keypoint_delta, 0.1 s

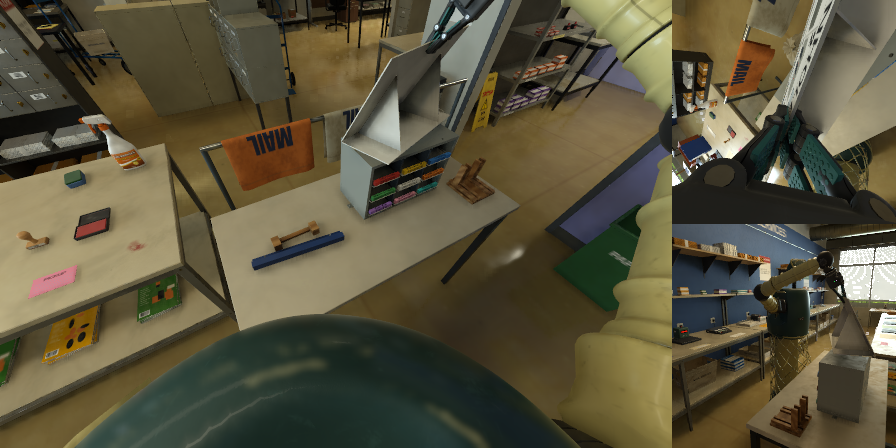R 262 183 768, -50 85 17, 64 50 -59, 3. Base. Head 8 51. Camera 766, 0 78 62, 100 0 0

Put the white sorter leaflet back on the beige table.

R495491496497501478494497487 B500500500 E501500
